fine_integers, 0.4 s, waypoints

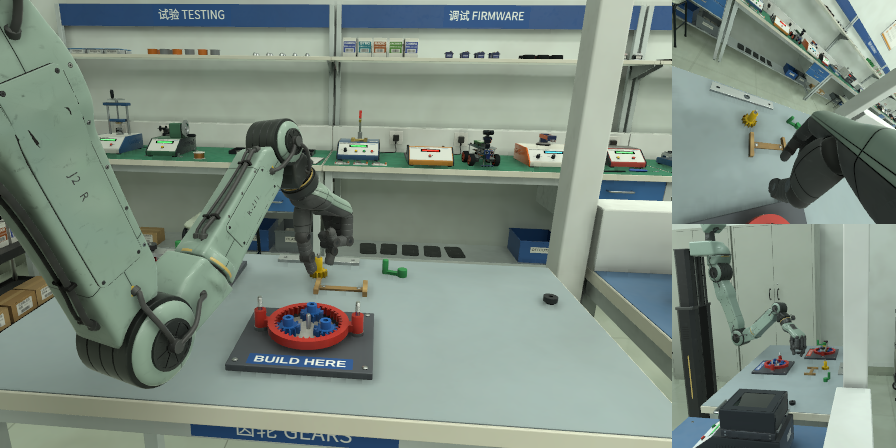R 580 -208 94, -3 -4 -100, 83 -55 0, 18, tips 20 30 149, 20 82 150, 8 52 90, -14 49 80. Base. Camera -249 -301 415, 96 8 -29, 8 -100 2
58024,-20800,9432,27470,14745,-712,1817,1986,2992,14859,2039,8212,14996,808,5227,8953,-1360,4858,7987,0,0,0

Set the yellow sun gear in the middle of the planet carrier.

72592,-18688,8179,27210,15744,-15,1802,1962,3074,14858,2028,8220,14993,803,5229,8965,-1358,4848,7926,-7,0,3
